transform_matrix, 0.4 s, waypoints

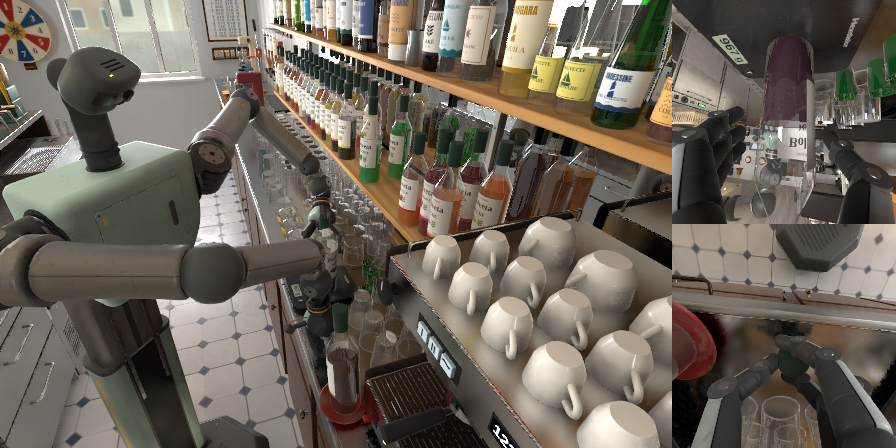R 440 188 41, 5 5 -100, -82 57 -1, 27, tips 0 -13 143, 23 -1 146, 0 32 147, -23 2 146. L 302 448 155, 41 -70 -59, 87 50 1, 89, tips 0 55 145, 23 -53 147, 0 -52 147, -23 -53 147. Camera 776 -425 850, -38 77 -52, 90 44 0
right matrix: -0.568 -0.822 0.047 0.440 -0.820 0.570 0.054 0.188 -0.071 -0.007 -0.997 0.041; gripper: 0.027; thumb: 0.000 -0.013 0.143; index: 0.023 -0.001 0.146; middle: 0.000 0.032 0.147; ring: -0.023 0.002 0.146
left matrix: -0.283 0.868 0.407 0.302 0.516 0.496 -0.698 0.448 -0.808 0.013 -0.589 0.155; gripper: 0.089; thumb: 0.000 0.055 0.145; index: 0.023 -0.053 0.147; middle: 0.000 -0.052 0.147; ring: -0.023 -0.053 0.147

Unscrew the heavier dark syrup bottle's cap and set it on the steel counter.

right matrix: -0.568 -0.822 0.047 0.440 -0.820 0.570 0.054 0.188 -0.072 -0.008 -0.997 0.041; gripper: 0.012; thumb: 0.000 0.003 0.136; index: 0.023 0.003 0.147; middle: 0.000 0.003 0.138; ring: -0.023 0.003 0.146
left matrix: -0.282 0.869 0.407 0.276 0.516 0.495 -0.699 0.492 -0.809 0.013 -0.588 0.178; gripper: 0.090
